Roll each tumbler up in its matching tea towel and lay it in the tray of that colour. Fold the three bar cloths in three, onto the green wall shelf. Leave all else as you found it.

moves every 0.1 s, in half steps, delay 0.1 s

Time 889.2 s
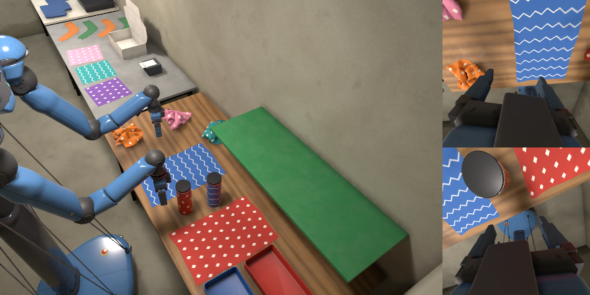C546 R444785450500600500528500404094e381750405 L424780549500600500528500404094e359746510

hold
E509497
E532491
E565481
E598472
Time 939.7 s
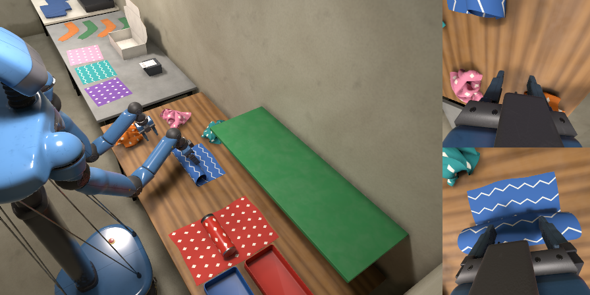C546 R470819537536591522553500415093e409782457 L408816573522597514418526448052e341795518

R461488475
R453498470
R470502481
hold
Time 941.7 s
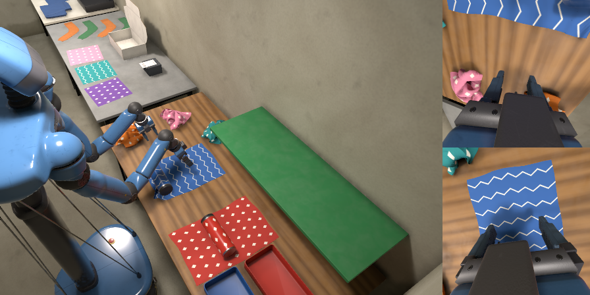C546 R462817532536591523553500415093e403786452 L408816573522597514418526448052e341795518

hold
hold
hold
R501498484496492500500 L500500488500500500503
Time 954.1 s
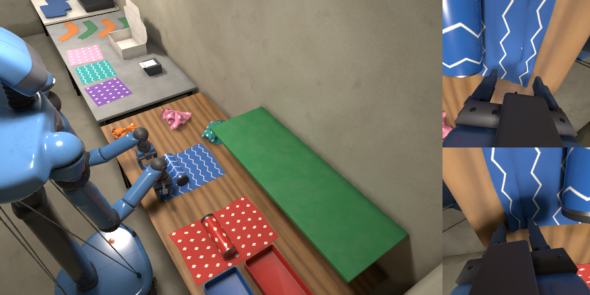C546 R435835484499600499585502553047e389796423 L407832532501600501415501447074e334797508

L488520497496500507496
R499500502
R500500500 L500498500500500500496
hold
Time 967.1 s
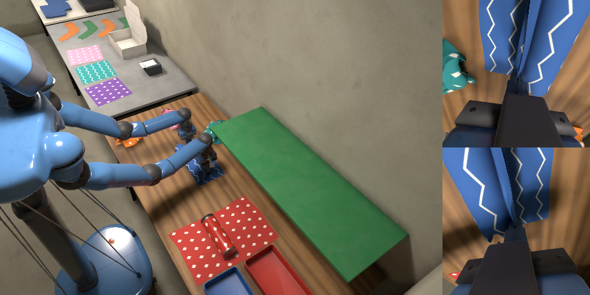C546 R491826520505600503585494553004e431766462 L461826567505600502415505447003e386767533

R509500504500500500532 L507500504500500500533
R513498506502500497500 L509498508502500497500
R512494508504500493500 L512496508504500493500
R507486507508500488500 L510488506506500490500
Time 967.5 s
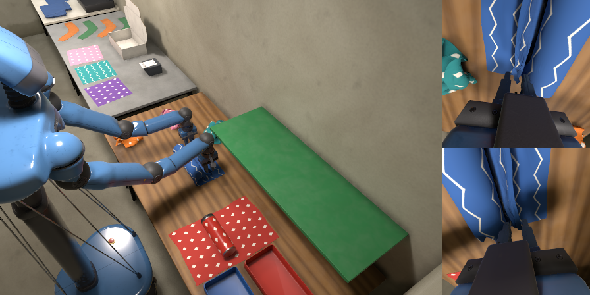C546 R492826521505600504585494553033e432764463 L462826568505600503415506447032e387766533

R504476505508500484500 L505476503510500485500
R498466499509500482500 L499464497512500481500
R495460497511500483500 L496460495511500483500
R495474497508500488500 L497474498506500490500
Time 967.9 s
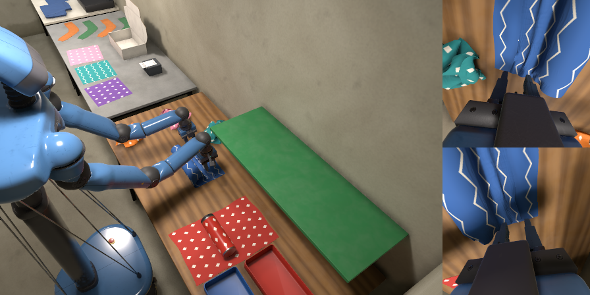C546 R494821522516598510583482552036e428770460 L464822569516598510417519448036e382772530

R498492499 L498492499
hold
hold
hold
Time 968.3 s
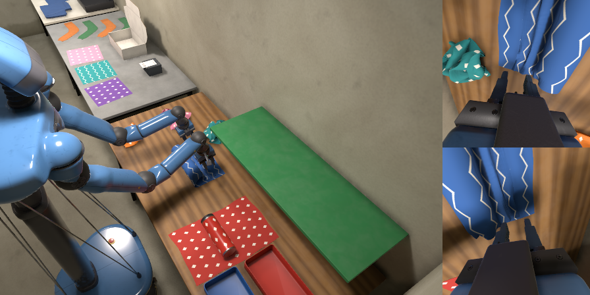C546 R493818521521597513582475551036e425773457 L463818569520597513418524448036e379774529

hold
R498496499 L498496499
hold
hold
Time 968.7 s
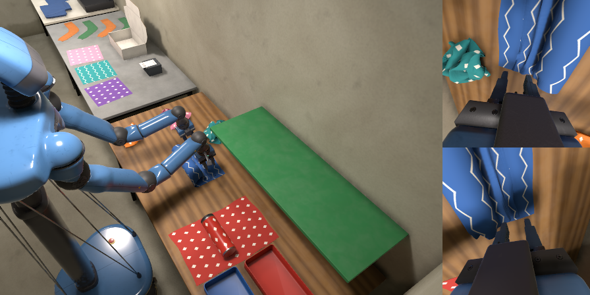C546 R493818521521597513582476551036e425773457 L463818569520597513418524448036e379774529

hold
R482498505499500502500 L499500480499500502500
R462498511498500503496 L495498459498500503496
R441498517496500507500 L491498440497500505500
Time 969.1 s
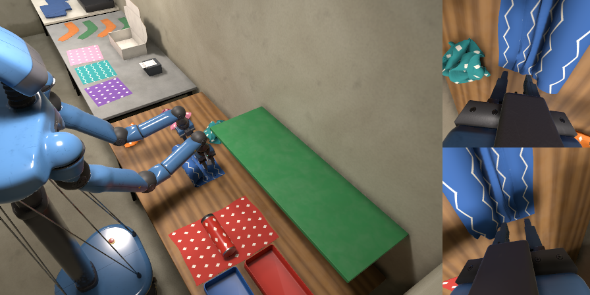C546 R492818522520597512583476551036e425773458 L463818567520597513418523448036e379775528

R432500518495500508494 L487498432495500508494
R445502508495500508500 L485502445495500508500
R468506498496500507500 L487504468496500507500
R484506499 L491508485
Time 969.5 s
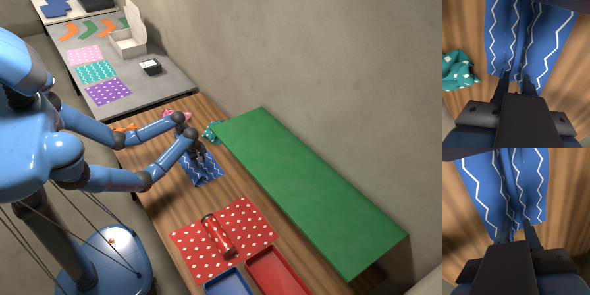C546 R479818525515598509584482552030e420775459 L461818554515598510417518448030e378777523

R494508498 L496508495
R498510499 L498508499
R498510499 L498508499
R497506498 L498506499
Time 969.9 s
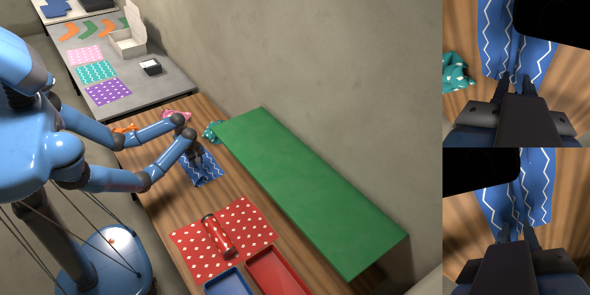C546 R477820525514599508584484552030e419776459 L460820553513599509416516448030e378778522

R497502498 L497504498
R490504494 L488504492
R480504487 L480504487
R475504484 L476504485
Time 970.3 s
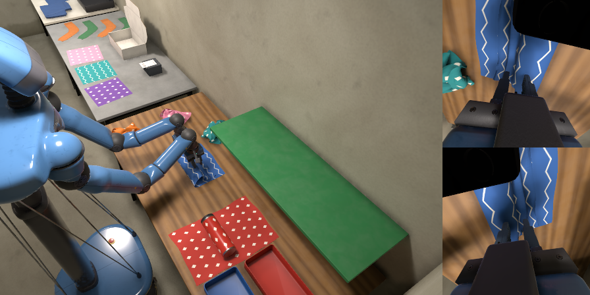C546 R476820524514599508584484552029e418777458 L458820552513599509416516448030e376779522

R476504485 L475506484
R476504485 L476506485
R475506484 L476506485
R476506485 L475506487
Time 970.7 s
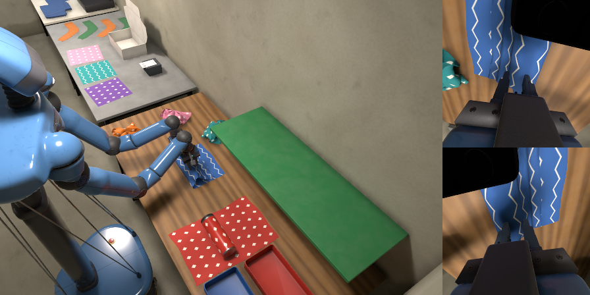C546 R470821520514599508584484552030e414781454 L453821548513599509416516448030e372782520

R476506485 L474506485
R476506485 L476508485
R476506485 L478508486
R476506485 L476508485
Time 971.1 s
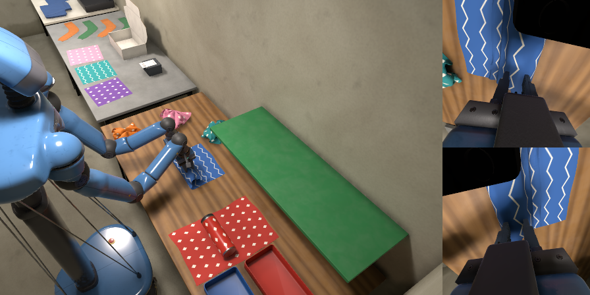C546 R465821517514599508584484552030e410784451 L448821545513599509416516448030e367786518

R476504485 L475506484
R475502484 L475502484
R475502484 L473502483
R476502485 L474504485
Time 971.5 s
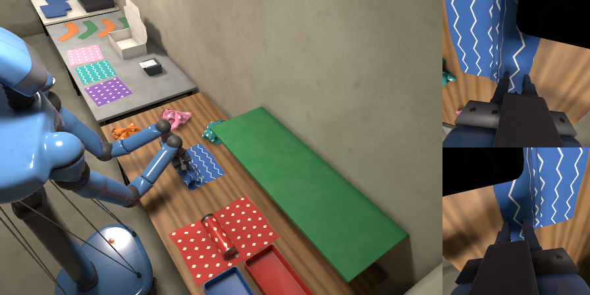C546 R460822514514599508584484552030e407787447 L442822542514599509416516448030e361789515

R476504485 L475504487
R476504485 L476504485
R476504485 L475506484
R476504485 L475506484
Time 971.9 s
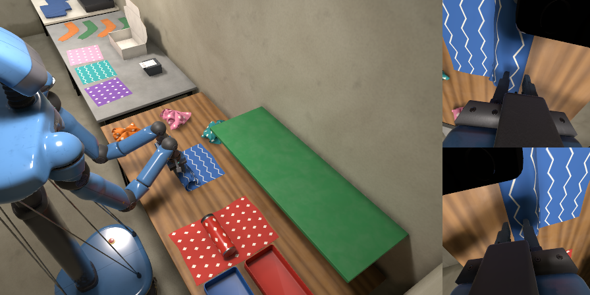C546 R454822510514599508584484552030e403790443 L437822538514599509416516448030e356791513

R476504485 L476506485
R476506485 L476506485
R478506486 L478506486
R487504491 L487506491
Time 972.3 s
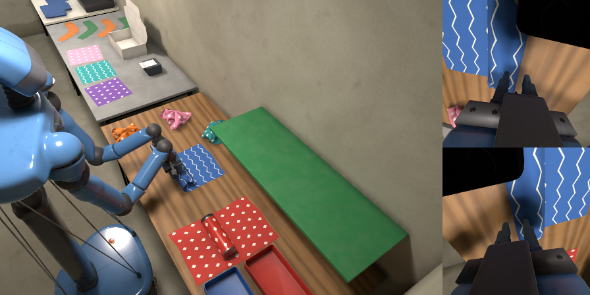C546 R449823507514599508584484552030e399792439 L432823535514599509416516448030e351793511

hold
L500502500
hold
hold
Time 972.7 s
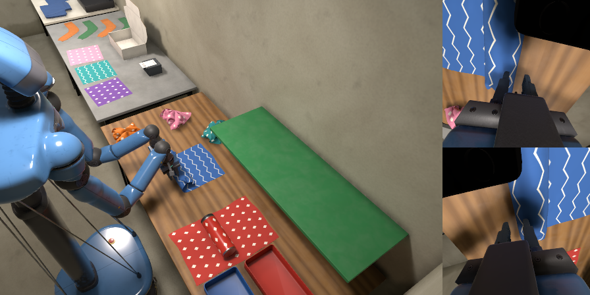C546 R447823506514599508584484552030e398792438 L430823534513599509416516448030e349793511

hold
hold
hold
R512498508 L512500508
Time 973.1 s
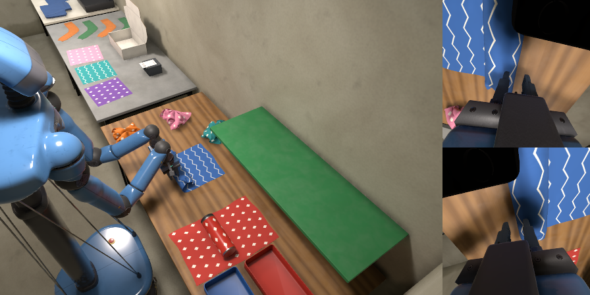C546 R447823506514599508584484552030e398792438 L430823534513599509416516448030e349793511

R520496513 L522498514
R525498516 L525498516
R525498516 L525500516
R524498515 L525500516
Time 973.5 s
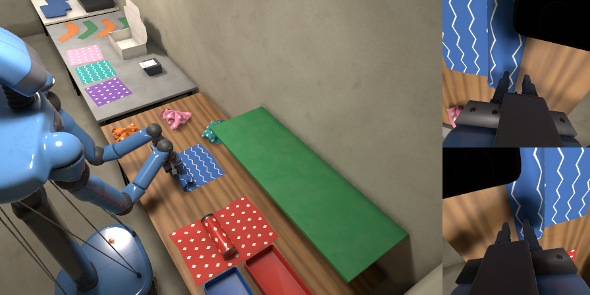C546 R451823508514599508584484552030e401791441 L433823536513599509416516448030e353792512

R524500515 L525500516
R525500516 L525502516
R525500516 L525502516
R525502516 L524504515
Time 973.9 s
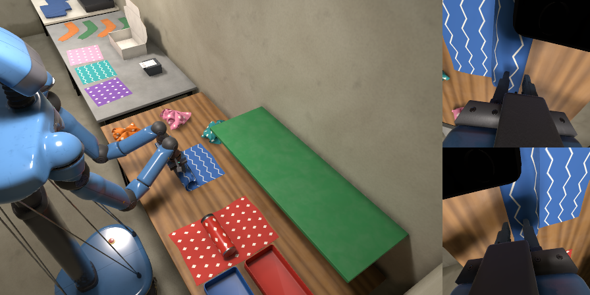C546 R456822511514599508584484552030e404789445 L439822539513599509416516448030e358790514

R526504515 L525504516
R525502516 L524504518
R525500516 L524502518
R525498516 L525498516
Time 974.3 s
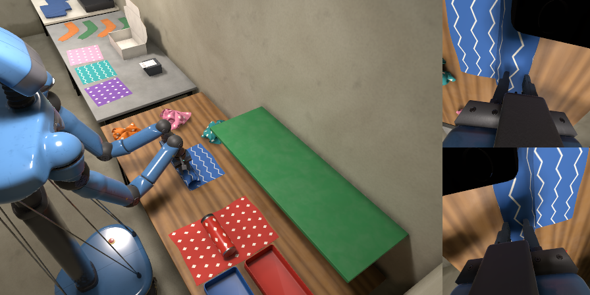C546 R461822515514599508584484552030e408786448 L444822543513599509416516448030e363788516

R524496515 L525496516
R524496515 L525498516
R524498515 L525498516
R525500516 L525500516
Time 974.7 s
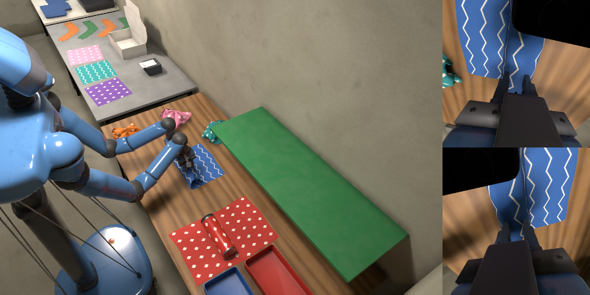C546 R467821518514599508584484552030e412783452 L449821546513599508416515448030e368785518

R528500516 L527502517
R525502516 L527502517
R524502515 L524502515
L515504510
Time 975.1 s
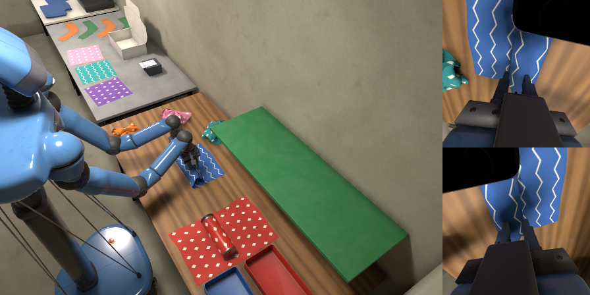C546 R472820522514599508584484552030e416779456 L455820550513599508416515448030e373781521

R505504503
hold
hold
hold
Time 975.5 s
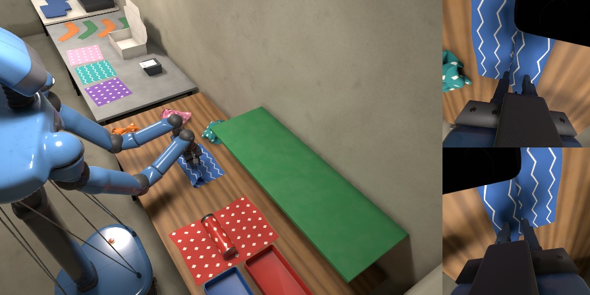C546 R474820523514599508584484552030e417778457 L457820551513599508416515448030e375780521

L500500500
L498494499501500498504
L485488493504500493500
L470486483508500488509
L449494472509500487500
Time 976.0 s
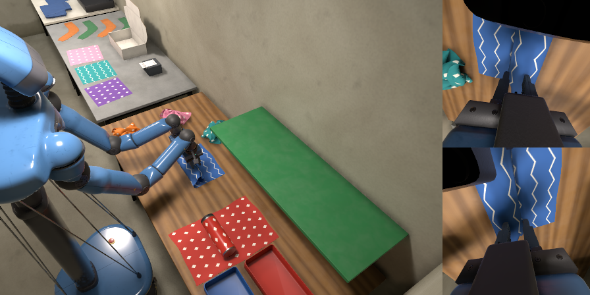C546 R474820523513599508584484552029e417778457 L454818550516598510417519448037e373781520

L432504466509500487500
R498504499500500500500 L430520465510500485500
L438536467511500483500
L454550475511500483500
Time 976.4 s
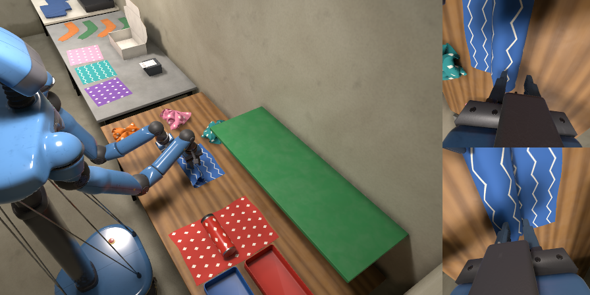C546 R474820523513599508584484552030e417778457 L440821542528595518420533450039e355791513

L469556485510500485500
L489542495
L503524502501500498500
L510512506
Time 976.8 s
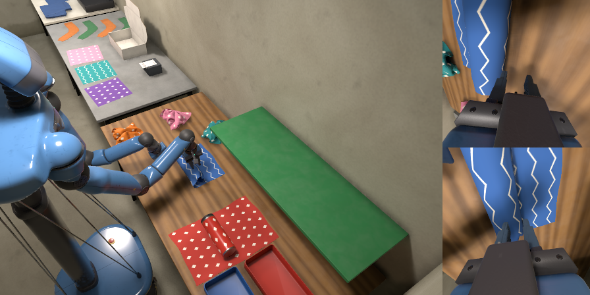C546 R474820523513599508584484552030e417778457 L435830539535591523423542452039e339796508

L510508506
L508508505
L505504503
L503500502
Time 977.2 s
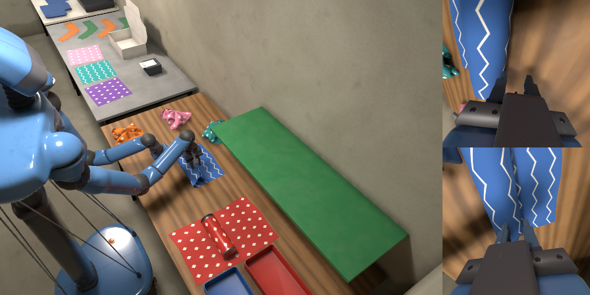C546 R474820523513599508584484552030e417778457 L437832541535591523423542452039e340796508

L502500501
hold
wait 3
L502502501
hold
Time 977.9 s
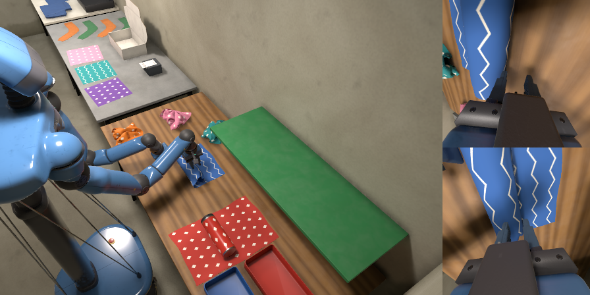C546 R474820523513599508584484552030e417778457 L437832541535591523423542452039e340796509

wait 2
R500500500
R500496500
R500488500
R500480500500500500503 L502498501
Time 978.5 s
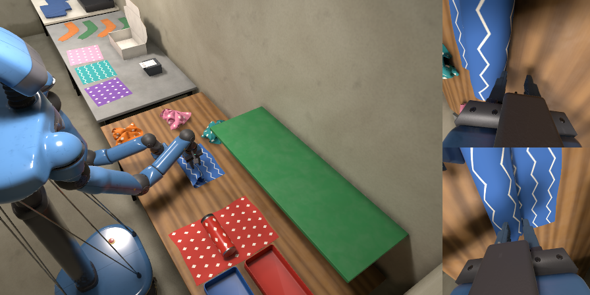C546 R474820523513599508584485552030e417778457 L437833541535591523423542452039e341796509

R500484500501500498500 L507492504
R503492502502500497507 L512488508
R504498505502500497500 L517486511
R506498506502500497504 L519484512
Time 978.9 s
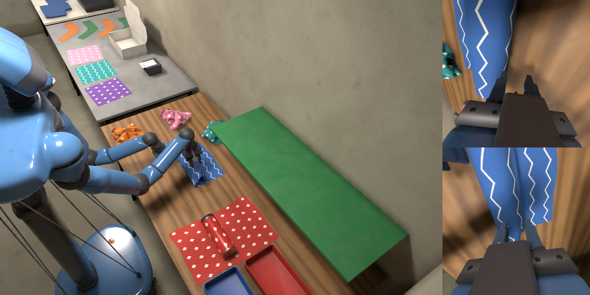C546 R475817523515598509584483552037e417778457 L439831542535591523423542452039e342795509

R506496506503500495500 L520484513
R506494506503500495504 L520488513
R504496505502500497500 L522488514
R506496506503500495504 L522488514
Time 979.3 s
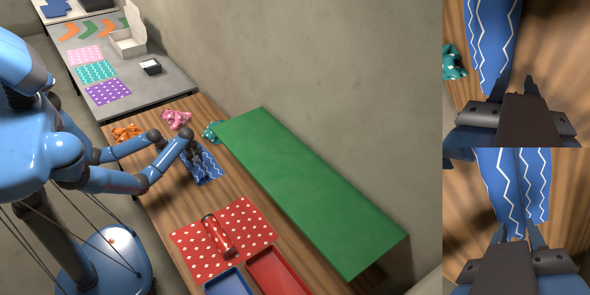C546 R476816524518598511583479552045e417778457 L444828545535591523423542452039e348794511

R506496506503500495500 L522488514
R506496506503500495504 L524490515
R506496506503500495500 L525492516
R506496506503500495504 L525492516
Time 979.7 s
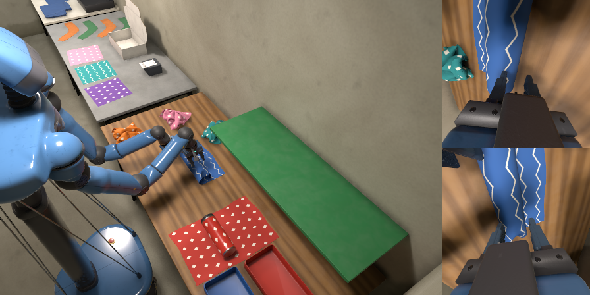C546 R477815526522597513582475551053e417778457 L449826549535591523423542452039e353792513

R506496506 L525492516
R506496506502500497504 L525494516
R506494506503500495500 L525494516
R504496505503500495504 L525494516
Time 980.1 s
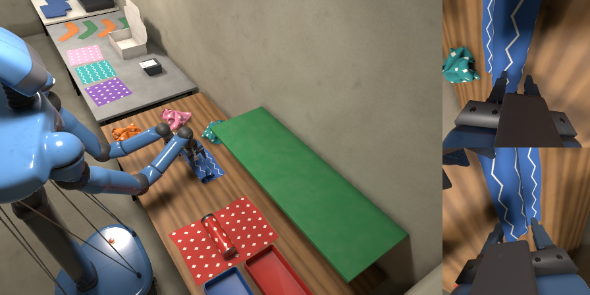C546 R479815527524596515581471551061e417778457 L455824552535591523423542452039e359790515

R507496504503500495500 L525498516
R507496504503500495504 L527498517
R506496506503500495500 L527498517
R506496506503500495504 L527498517
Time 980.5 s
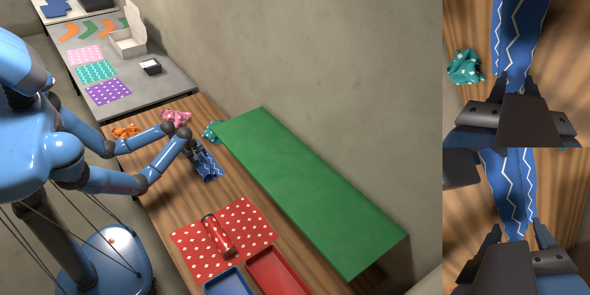C546 R480814528528594518580467550069e416779457 L461823556535591523423542452039e365787518

R506496506502500497500 L524494515
R506496506502500497504 L522490514
R506494506503500495500 L524488515
R506496506503500495504 L524488515
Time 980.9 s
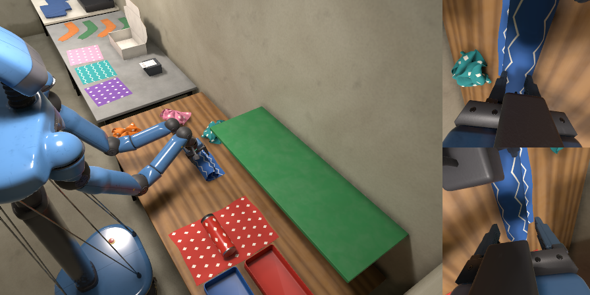C546 R481813530531593519579463549077e416779457 L466822559535591523423542452039e370783520

R506496506503500495500 L524490515
R506496506503500495504 L525492516
R506496506503500495500 L525494516
R507496504503500495504 L525494516
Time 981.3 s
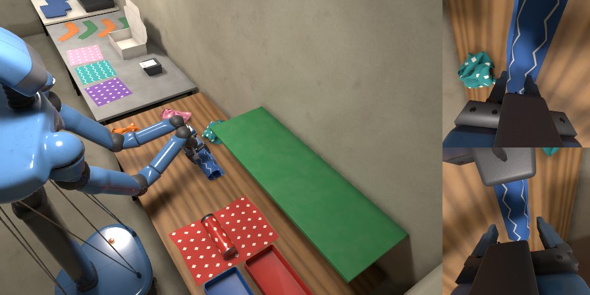C546 R482812531535591522578459548085e415779457 L472820563535591523423542452039e376779523

R507496504503500495500 L525494516
R506496506502500497504 L525496516
R506496506502500497500 L527496517
R506496506503500495500 L527498517
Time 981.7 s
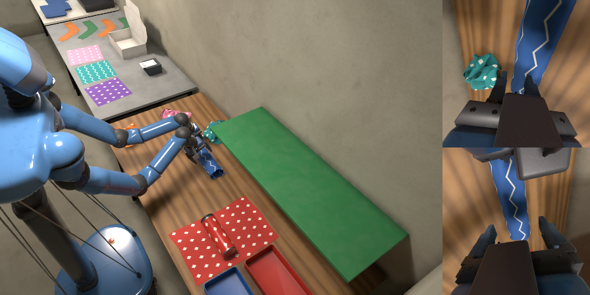C546 R484811532538590524576456547093e415779457 L477818566535591523423542452039e381774525

R504496505 L527500517
R502498504501500498500 L524502515
R502498501 L515504510
hold
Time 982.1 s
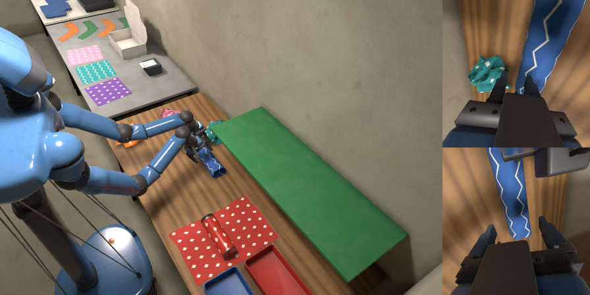C546 R485810533540588525575453547093e415779457 L483818570535591523423542452039e387768528

hold
L498504499
hold
hold
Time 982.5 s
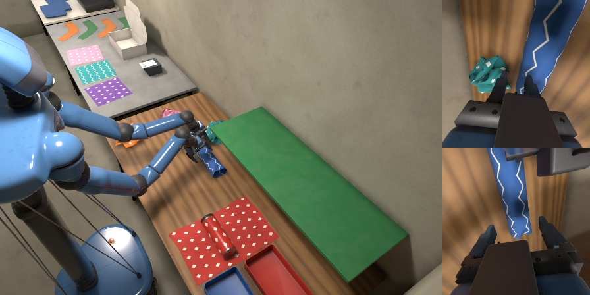C546 R484810533540588525575453547093e415779457 L483818570535591523423542452039e388767528

R502502501
hold
R502502501
hold
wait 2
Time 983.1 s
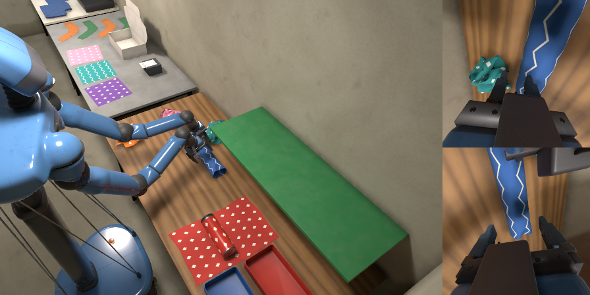C546 R485811533540588525575453547093e415779457 L483818570535591523423542452039e388767528

R507508507499500502500
R513516513497500505500
R518526516495502508500
R521534518492502512500
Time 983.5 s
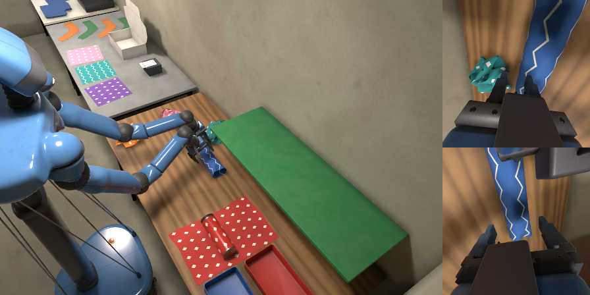C546 R487813535537590523576456547093e417777458 L483818570535591523423542452039e388767528

R522538517492502512500
R519536515492502512500
R515532510
R512526508
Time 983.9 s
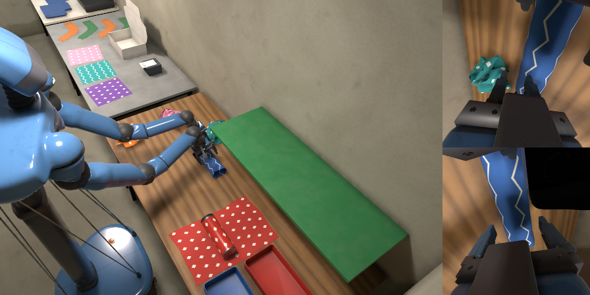C546 R491821538530594517581466548093e423769465 L483818570535591523423542452039e388767528

R508526505
R510524506
R508524505
R508526505
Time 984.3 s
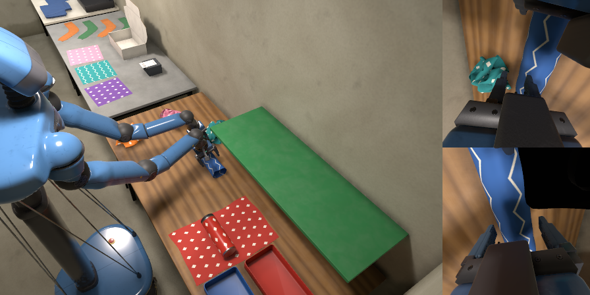C546 R493827540530594517581466548093e426765467 L483818570535591523423542452039e388767528

R508526505
R507524504
R503520502
R502514501
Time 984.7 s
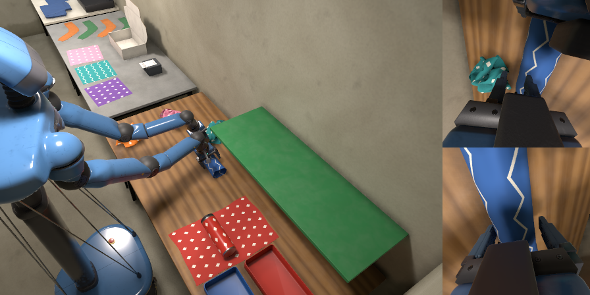C546 R495833540530594517581466548093e428762469 L483818570535591523423542452039e388767528

hold
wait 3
R500500500500500500492
hold
hold
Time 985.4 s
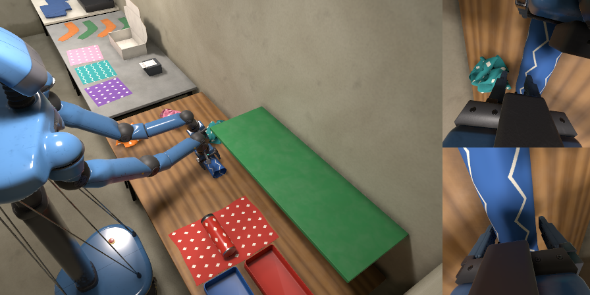C546 R495834540530594518581465548093e428761470 L483818570535591523423542452039e388767528

hold
hold
R502500501500500500492
hold
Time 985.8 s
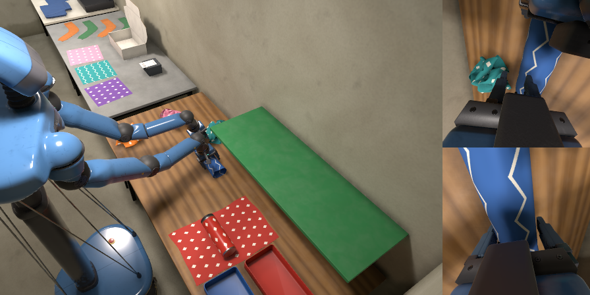C546 R495834540530594518581466548078e428761470 L483818570535591523423542452039e388767528

R502500501500500500492
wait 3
R500500500500502500492
hold
hold
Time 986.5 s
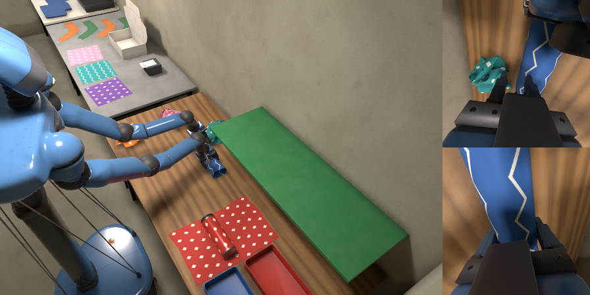C546 R495834540530594517581466548076e428761470 L483818570535591523423542452039e388767528

L498498499
R500498500 L497492501
L497484501
R498496499 L494478501
R497490498 L491474499
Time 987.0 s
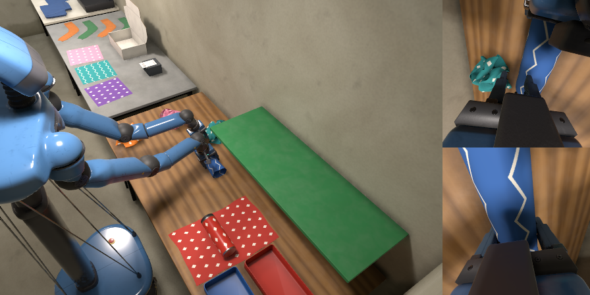C546 R495834540530594517581466548076e428761470 L483816570535591523423542452039e387767528

R495484497 L484474499500500500504
R492472495 L470478495499500502500
R488460492 L459482490498500503506
R485456490 L452486486498500503500
